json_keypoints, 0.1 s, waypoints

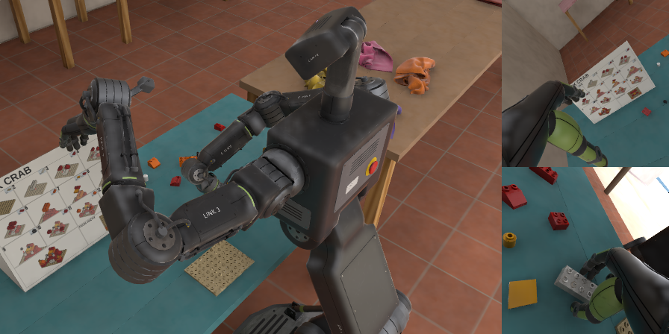R 332 -15 15, 0 0 -100, -73 -69 0, 47, tips 15 16 124, 24 78 126, 6 77 125, -10 40 66, -21 39 60. L 377 371 472, 0 0 -100, -100 0 0, 96, tips 15 12 123, 21 -106 124, 4 -106 125, -13 -107 122, -28 -104 102. Base. Camera -390 820 1164, 46 -60 -65, -77 -64 4
{"right": {"points": [331.2, -15.1, 134.9, 355.9, 8.0, 15.0, 307.5, -37.8, 14.7], "thumb": [15.3, 15.7, 124.4], "index": [23.8, 77.6, 125.7], "middle": [6.0, 77.2, 125.3], "ring": [-10.1, 40.1, 66.1], "little": [-21.1, 39.0, 59.8]}, "left": {"points": [377.0, 371.1, 591.6, 318.7, 370.8, 471.8, 434.7, 370.8, 471.5], "thumb": [15.0, 12.0, 123.1], "index": [21.1, -105.6, 124.2], "middle": [4.0, -106.2, 125.3], "ring": [-12.5, -106.9, 121.5], "little": [-28.1, -104.4, 102.2]}, "base": [0.0, 0.0, 0.000]}

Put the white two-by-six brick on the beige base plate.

{"right": {"points": [331.5, -14.0, 144.2, 351.6, 4.9, 24.2, 311.0, -32.4, 24.3], "thumb": [15.3, 20.7, 124.4], "index": [23.8, 70.6, 125.7], "middle": [6.0, 72.2, 125.3], "ring": [-10.2, 40.2, 64.9], "little": [-21.6, 39.0, 60.1]}, "left": {"points": [377.1, 371.2, 591.5, 319.0, 371.0, 471.6, 435.0, 371.0, 471.5]}, "base": [0.3, 0.6, 0.000]}
